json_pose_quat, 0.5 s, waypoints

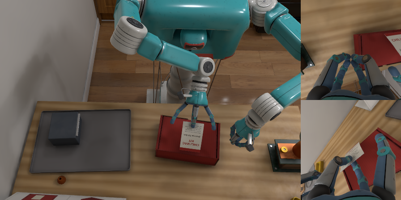R 503 -11 999, 78 -10 -61, -61 8 -79, 0, tips 0 -4 123, 76 0 121, 0 5 122, -75 0 122. L 549 146 969, 11 -20 -97, 53 -82 23, 7, tips 0 10 123, 10 0 123, 0 -10 124, -10 0 123. Base. Camera 944 -151 1899, -51 -2 -86, -3 100 0
{"right": {"position": [0.503, -0.011, 0.999], "rotation": [0.291, -0.591, 0.675, -0.331], "gripper": 0.000, "thumb": [0.000, -0.004, 0.123], "index": [0.076, 0.000, 0.121], "middle": [0.000, 0.005, 0.122], "ring": [-0.075, 0.000, 0.122]}, "left": {"position": [0.549, 0.146, 0.969], "rotation": [0.112, 0.954, 0.279, 0.026], "gripper": 0.007, "thumb": [0.000, 0.010, 0.123], "index": [0.010, 0.000, 0.123], "middle": [0.000, -0.010, 0.124], "ring": [-0.010, 0.000, 0.123]}, "base": [0.000, 0.000, 0.000]}

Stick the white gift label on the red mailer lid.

{"right": {"position": [0.474, -0.008, 0.952], "rotation": [0.292, -0.592, 0.676, -0.329], "thumb": [0.000, 0.007, 0.115], "index": [0.076, 0.000, 0.122], "middle": [0.000, -0.008, 0.115]}, "left": {"position": [0.560, 0.094, 0.967], "rotation": [0.149, 0.942, 0.298, 0.029], "gripper": 0.006, "index": [0.010, 0.000, 0.124], "middle": [0.000, -0.010, 0.123]}}
